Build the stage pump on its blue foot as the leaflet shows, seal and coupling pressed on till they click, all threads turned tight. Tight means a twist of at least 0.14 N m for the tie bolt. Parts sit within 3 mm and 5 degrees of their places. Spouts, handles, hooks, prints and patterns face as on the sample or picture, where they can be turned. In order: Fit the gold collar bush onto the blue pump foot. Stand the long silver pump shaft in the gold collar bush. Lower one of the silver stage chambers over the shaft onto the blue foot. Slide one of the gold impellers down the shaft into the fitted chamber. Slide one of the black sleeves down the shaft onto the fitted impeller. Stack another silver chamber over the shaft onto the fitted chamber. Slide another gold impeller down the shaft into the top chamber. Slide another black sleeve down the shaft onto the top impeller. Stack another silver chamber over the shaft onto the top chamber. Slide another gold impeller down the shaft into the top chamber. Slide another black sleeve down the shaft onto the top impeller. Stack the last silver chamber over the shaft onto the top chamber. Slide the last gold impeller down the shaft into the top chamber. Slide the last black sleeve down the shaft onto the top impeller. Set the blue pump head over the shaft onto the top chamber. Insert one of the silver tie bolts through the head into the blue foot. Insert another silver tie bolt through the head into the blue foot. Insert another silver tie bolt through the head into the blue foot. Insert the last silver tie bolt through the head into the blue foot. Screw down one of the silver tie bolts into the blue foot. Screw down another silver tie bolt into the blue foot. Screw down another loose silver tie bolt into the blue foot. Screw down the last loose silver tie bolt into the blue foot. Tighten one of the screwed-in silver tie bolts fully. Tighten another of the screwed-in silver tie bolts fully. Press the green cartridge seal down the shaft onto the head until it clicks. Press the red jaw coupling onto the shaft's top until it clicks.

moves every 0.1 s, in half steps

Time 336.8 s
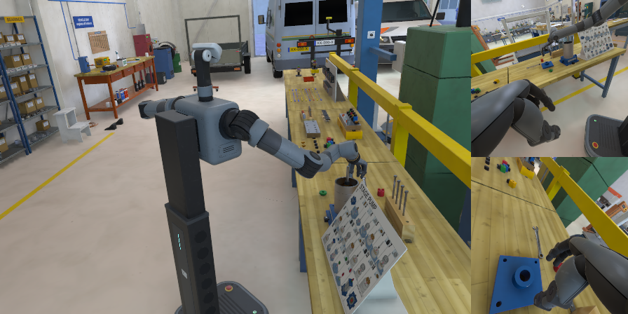C522 R638706649500600499576501565065t517506624i527588625m506587625r487540567e562643566 L460663733491591459402499520015t517476624i525431625m506456575r487460567e374611704

R501534513500504500500
R500514504
R500504500
hold
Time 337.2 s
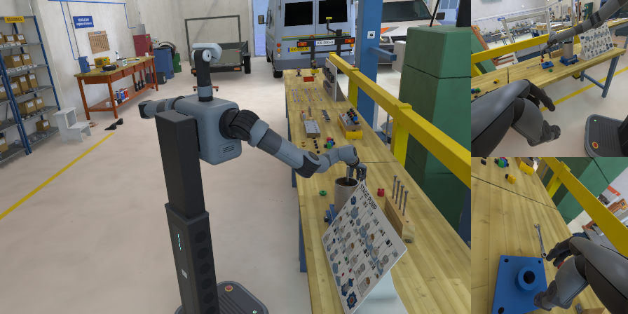C522 R639710651500600499577501563065t517506624i527588625m506587625r487540567e561644570 L460663733491591459402499520015t517476624i525431625m506456575r487460567e374611704

hold
R498506504
R493514509
R487526513
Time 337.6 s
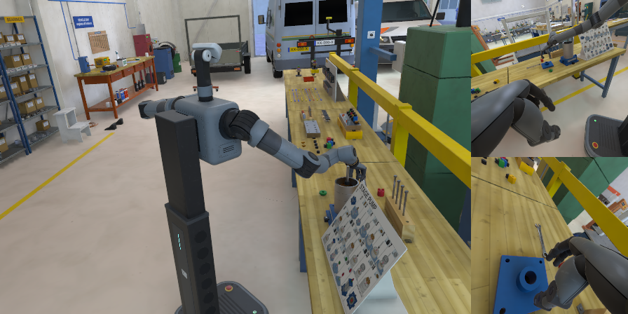C522 R638711652500600499577501563065t517506624i527588625m506587625r487540567e561645571 L460663733491591459402499520015t517476624i525431625m506456575r487460567e374611704

R484536516
R488538514
R490536511
R494532506
